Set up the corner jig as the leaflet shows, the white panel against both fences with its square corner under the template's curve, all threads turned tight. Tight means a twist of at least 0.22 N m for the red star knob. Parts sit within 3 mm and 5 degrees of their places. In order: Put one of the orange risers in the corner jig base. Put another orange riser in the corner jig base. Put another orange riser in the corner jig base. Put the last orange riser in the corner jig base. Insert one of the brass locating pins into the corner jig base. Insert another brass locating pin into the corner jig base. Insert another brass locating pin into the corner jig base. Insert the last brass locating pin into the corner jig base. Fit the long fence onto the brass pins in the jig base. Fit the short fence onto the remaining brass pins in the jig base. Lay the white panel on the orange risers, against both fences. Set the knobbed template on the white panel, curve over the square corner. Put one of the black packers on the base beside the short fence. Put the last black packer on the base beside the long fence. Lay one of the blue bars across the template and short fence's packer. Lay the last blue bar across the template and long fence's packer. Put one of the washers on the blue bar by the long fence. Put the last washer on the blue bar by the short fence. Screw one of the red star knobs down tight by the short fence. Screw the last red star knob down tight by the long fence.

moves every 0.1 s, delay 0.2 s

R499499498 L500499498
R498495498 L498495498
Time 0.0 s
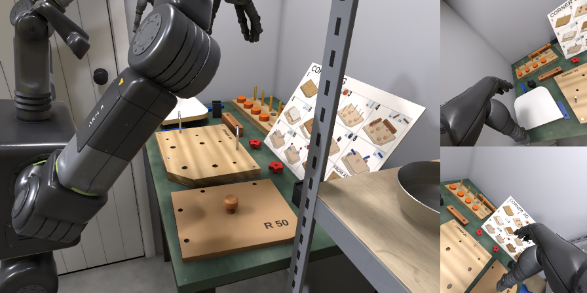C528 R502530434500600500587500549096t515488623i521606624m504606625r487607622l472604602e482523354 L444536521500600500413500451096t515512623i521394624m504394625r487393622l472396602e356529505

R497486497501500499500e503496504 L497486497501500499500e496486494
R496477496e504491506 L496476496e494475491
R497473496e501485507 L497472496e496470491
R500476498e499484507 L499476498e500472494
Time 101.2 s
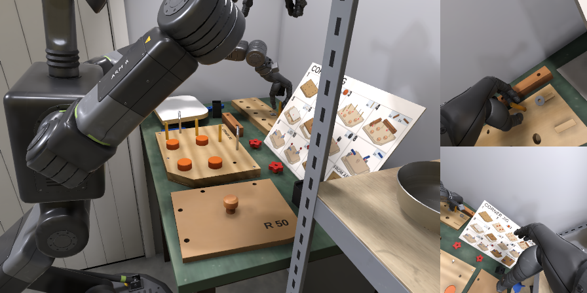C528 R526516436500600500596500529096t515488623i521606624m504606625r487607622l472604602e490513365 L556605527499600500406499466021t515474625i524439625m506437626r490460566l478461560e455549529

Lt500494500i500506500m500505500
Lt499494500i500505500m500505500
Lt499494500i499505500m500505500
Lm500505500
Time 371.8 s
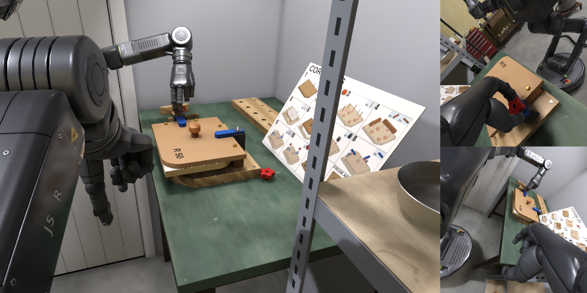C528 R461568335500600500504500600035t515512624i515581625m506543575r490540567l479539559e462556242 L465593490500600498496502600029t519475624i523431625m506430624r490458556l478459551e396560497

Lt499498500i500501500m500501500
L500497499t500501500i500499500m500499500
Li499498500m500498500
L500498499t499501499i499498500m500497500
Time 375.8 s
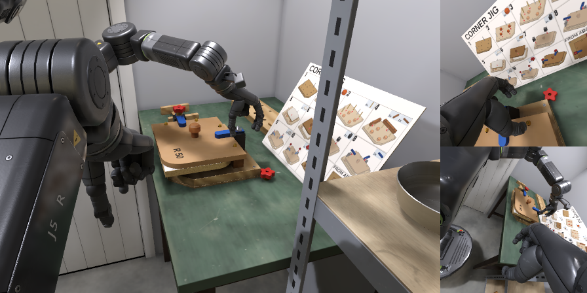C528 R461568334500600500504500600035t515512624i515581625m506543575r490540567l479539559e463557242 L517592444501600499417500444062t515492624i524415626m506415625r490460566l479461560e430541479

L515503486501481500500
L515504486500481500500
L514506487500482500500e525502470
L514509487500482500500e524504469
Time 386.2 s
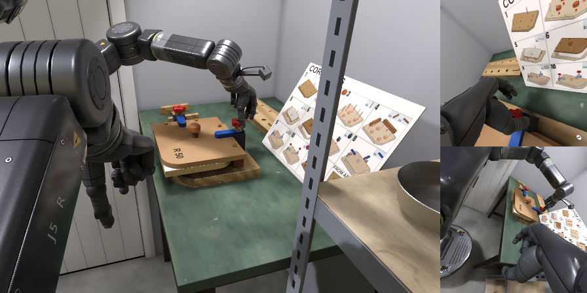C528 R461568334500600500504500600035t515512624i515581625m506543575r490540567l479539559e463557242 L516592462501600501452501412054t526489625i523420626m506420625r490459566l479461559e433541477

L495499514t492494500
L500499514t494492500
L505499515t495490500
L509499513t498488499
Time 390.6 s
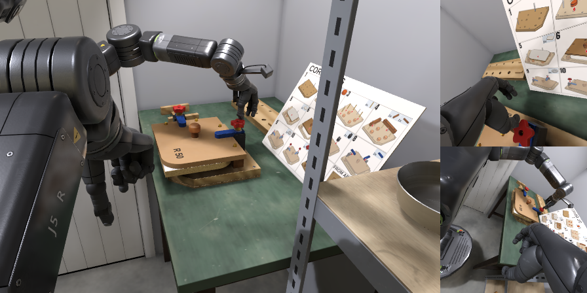C528 R461568335500600500504500600035t515512624i515581625m506543575r490540567l479539559e463557243 L519592469500600501452501412037t511472622i523420626m506420625r490459566l479461559e433542477

L483501492t499519501
L482500499t496514500e490496506
L485499506t495509500
L489499509t494504500
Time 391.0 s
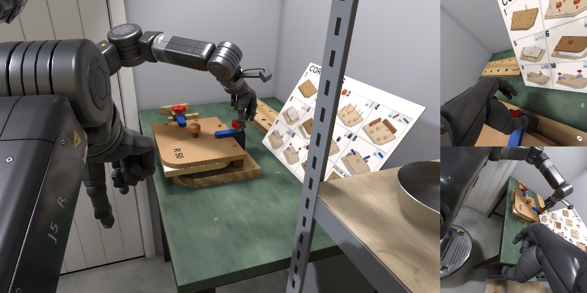C528 R461568334500600500504500600035t515512624i515581625m506543575r490540567l479539559e463557242 L516593462500600501452501412050t524486624i523420626m506420625r490459566l479461559e433542477

L493499501t493500500
L497499490t492496500
L500499485t494494500
L501499487t498494500
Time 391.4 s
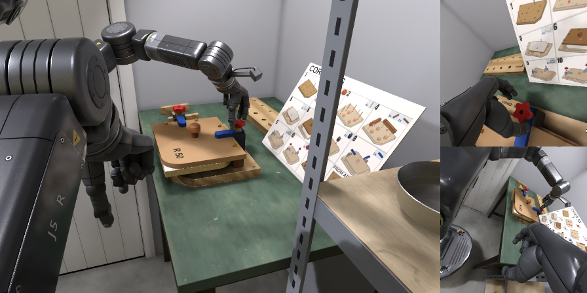C528 R461568335500600500504500600035t515512624i515581625m506543575r490540567l479539559e463557243 L512593464501600501452501412060t519495624i523420626m506420625r490459566l479461559e429541480

L500499493t501495500
hold
hold
hold
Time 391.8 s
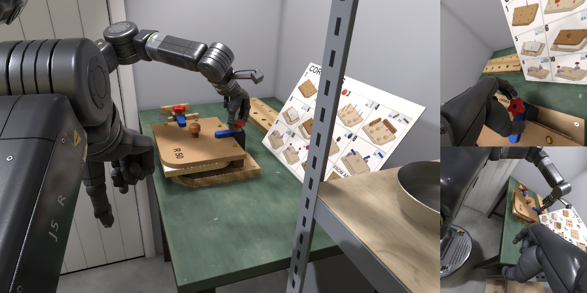C528 R461568334500600500504500600035t515512624i515581625m506543575r490540567l479539559e463557243 L512593459500600501452501412053t514489624i523420626m506420625r490459566l479461559e431541478

Lt500497500i500503499m500502500
Lt500495500i500505499m500505500
Lt500495500i500505500
Lt500496500i500504500m500505500
Lt500496500i500504500m500504500
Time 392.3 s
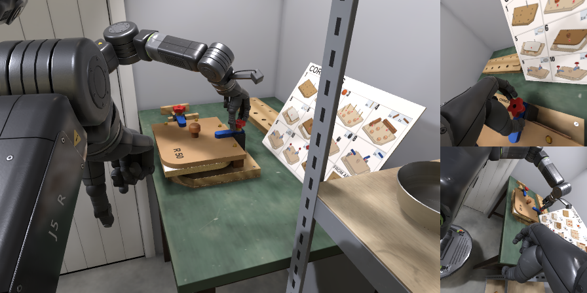C528 R461568334500600500504500600035t515512624i515581625m506543575r490540567l479539559e463557243 L512593459500600501452501412045t515484624i523424625m506423625r490459566l479461559e431541478

Lt500496500i500505500m500504500
Lt500496500m500499500
Lt500496500i500504500m500499500
Lt500496500i500505500
Lt500496500i500502500
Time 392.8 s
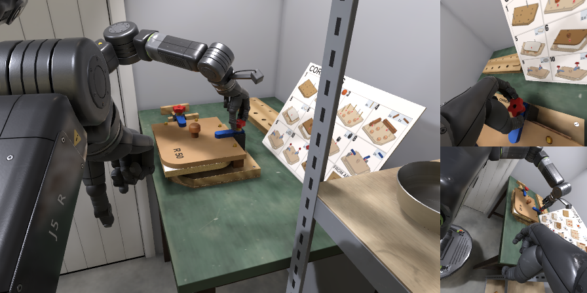C528 R461568335500600500504500600035t515512624i515581625m506543575r490540567l479539559e463557243 L512593459500600501452501412035t515478624i523430625m506426625r490459566l479461559e431541478

Lt500496500i500499500
Lt500494499i500504499m500503499r500500499
Lt501482495i499511497m500509497r500500497l500499498
Lt502473490i498517495m500514495l501500497
L499499500500502500500t502479493i498513496m500510497r500500497l501500497
L499498500500512500500t502478493i498514496m500509498r500500497l501500498
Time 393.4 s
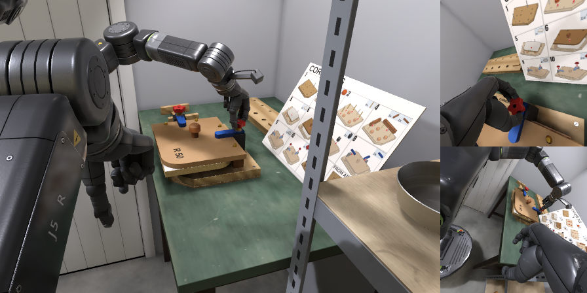C528 R461568334500600500504500600035t515512624i515581625m506543575r490540567l479539559e463557243 L512593459500600501452501412028t515473624i524432625m506429624r490459564l479461558e431541478

L499498500500524500500l500500498
L498498501500530499500r500500497l500500498e478504516
L498499501500530499500l500500498
L499499500500529499500t503477492i498514496m500509497r499500497l500499498
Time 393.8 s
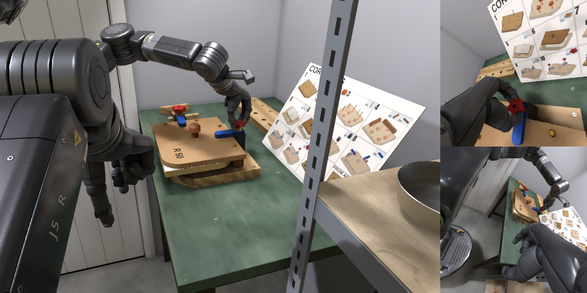C528 R461568335500600500504500600035t515512624i515581625m506543575r490540567l479539559e463557243 L512593459500600501433501426027t515473624i524433625m506430624r491460561l479461555e428542481

L499499500500530500500t503473491i497516496m500511497l500499498
L499498500500531500500t503478493i497514497m500508498r500499498
L499498500499530500500r500499498l500499499
L499499500499530500500i498514496l500499499e488508507
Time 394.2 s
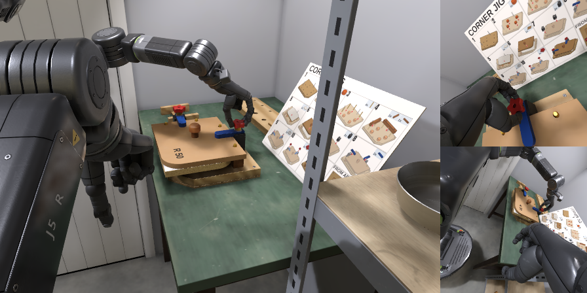C528 R461568335500600500504500600035t515512624i515581625m506543575r490540567l479539559e463557242 L512593459501600501407501463026t514473624i524433625m506430625r490460558l479460552e419545487

L499499500500530500500r500499499
L499499499500530500500
L499499499500531500500
L499499499500531500500t504478493r499499499l500499500
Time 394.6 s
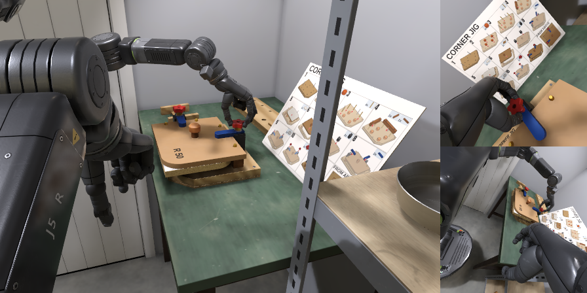C528 R461568335500600500504500600035t515512624i515581625m506543575r490540567l479539559e463557242 L512593460501600500400501506026t514473624i524433626m505430625r490458557l478459551e414549490

L499498499500530500500
L499499499500530500500
L499499499500531499500e514506495
L499498499500531500500t504475491i497515495m500509497
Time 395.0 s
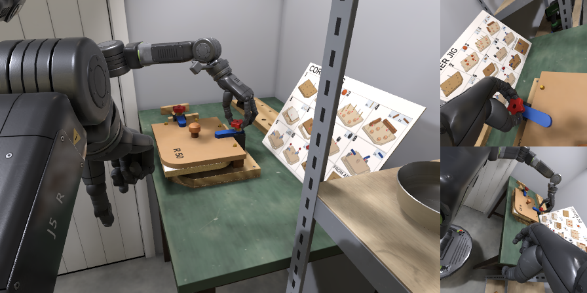C528 R461568335500600500504500600035t515512624i515581625m506543575r490540567l479539559e463557242 L512593460500600499413501549026t515473624i524433626m505430625r490457556l478458551e416554491

L499498498501530500500t504471489i497517494m500511496
L499499498500530500500t503478493i498514496m501508498
L498498498500530500500t503474491i498515495m501508497
L498498498500531500500t504471489i498517494m501510496
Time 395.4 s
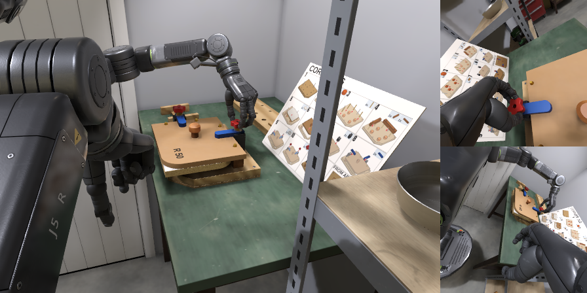C528 R461568335500600500504500600035t515512624i515581625m506543575r490540567l479539559e463557242 L512593460501600499443501582026t516473624i523433625m505431624r489457556l478458551e424557488

L498499498501531500500t504468487i497518494m500512496
L498498498501531500500
L498498498501529500500e531494472
L498498498500518501500m501511496
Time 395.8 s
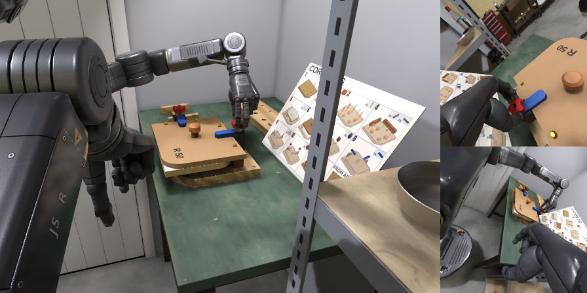C528 R461568335500600500504500600035t515512624i515581625m506543575r490540567l479539559e463557242 L512593460501600499484502599026t516473624i523433625m505431624r489457556l478458551e435559480

L497498498501507501500
Lt500467487m501509496
hold
L498498499500500500500
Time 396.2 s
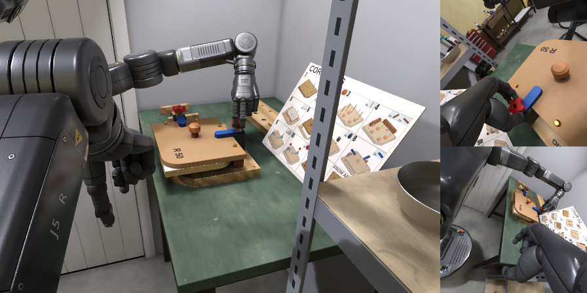C528 R461568335500600500504500600035t515512624i515581625m506543575r490540567l479539559e463557242 L512593460500600498505502600026t518474624i523433625m504432625r489457556l478458551e443557472

Lt499467487
hold
hold
L499499499500500500500
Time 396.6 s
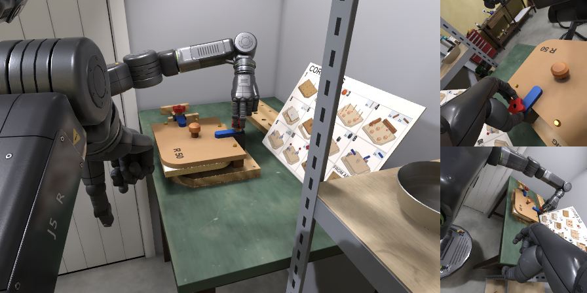C528 R461568335500600500504500600035t515512624i515581625m506543575r490540567l479539559e462557242 L512593460500600498505502600026t518473624i523433625m504432625r489457556l478458551e443557472

Lt498468487m502510496
hold
hold
Lt499470489i498517494m501510496
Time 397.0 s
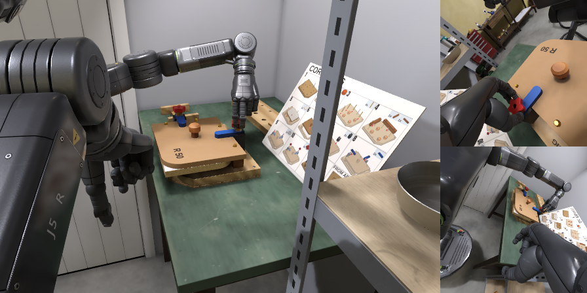C528 R461568335500600500504500600035t515512624i515581625m506543575r490540567l479539559e463557242 L512593460501600498505502600026t517473624i523433625m505432625r489457556l478458551e443557472

Lt498485496i499508498m500505499
Lt500501500i499500500m499500500
Li500499500m500499500
Lt500501500i500498500m500498500
Lt500501500i500498500m501497500
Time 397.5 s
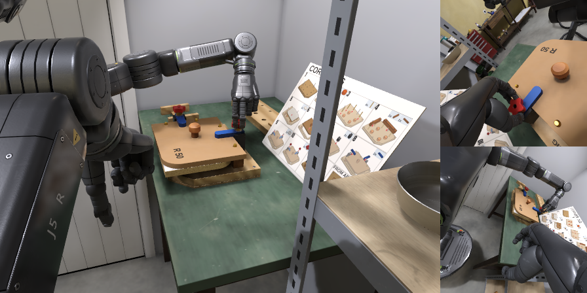C528 R461568335500600500504500600035t515512624i515581625m506543575r490540567l479539559e463557242 L512593460501600498505502600029t518476624i523432626m504431625r489457556l478458551e443557472

Lt499502500i500497500m500496500
Lt498509500i500492500m501490500r500502503l500500502
Lt497512499i500490500m501488500r500502506l501502505
Lt498508500m501493501r501502506l501503505
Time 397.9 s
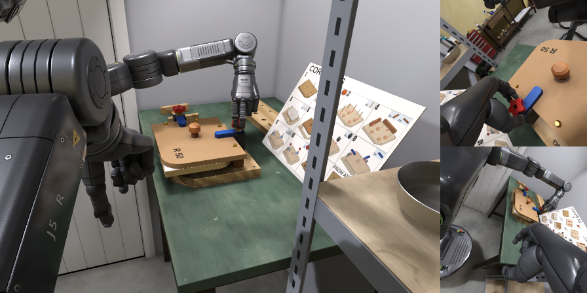C528 R461568335500600500504500600035t515512624i515581625m506543575r490540567l479539559e463557242 L512593459500600498505502600035t518478625i523429626m505427625r489458556l478458551e443557472

Lt499503500i501496500m501499500r500500502l501502504
Lt500499500m500502500r500500502l500500503
Lt500499500r500500502l500500502
Ll500500502
Lr500500502
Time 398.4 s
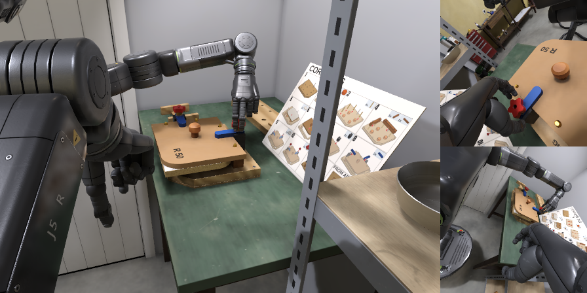C528 R461568335500600500504500600035t515512624i515581625m506543575r490540567l479539559e463557242 L512593459500600498505502600052t515487624i524420626m506419625r490460563l478460558e443557472

Lr500500502
Lr500500502
hold
L498499500
L496498499501501500500
L496498499501487501500
L497499500501466500500
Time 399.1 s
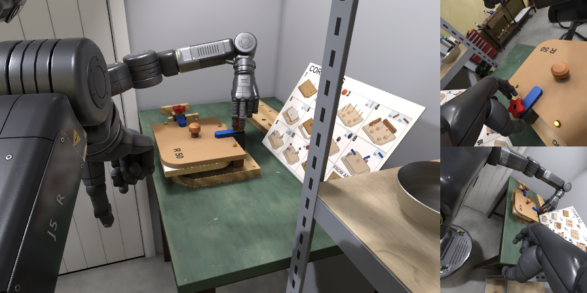C528 R461568335500600500504500600035t515512624i515581625m506543575r490540567l479539559e463557242 L512593459500600498505502600052t515487624i524420626m506420625r490460566l478461559e443557472

L497499501500452500500e450502538
L497498501499447499500
L499498500499448499500e458491523
L500498499499451499500
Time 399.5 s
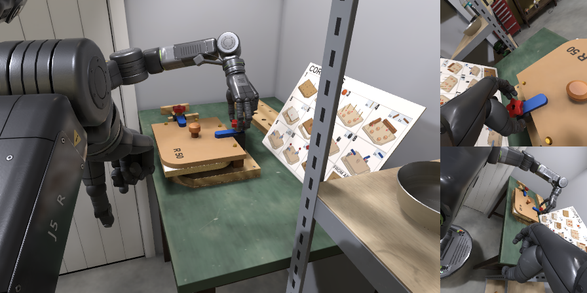C528 R461568335500600500504500600035t515512624i515581625m506543575r490540567l479539559e463557242 L511593460499600500455500589052t515487624i524420626m506420625r490460566l478461559e431558483

L500498498499454499500e473482509
L499499499500456499500
L499499499500458499500
L499499499500457499500
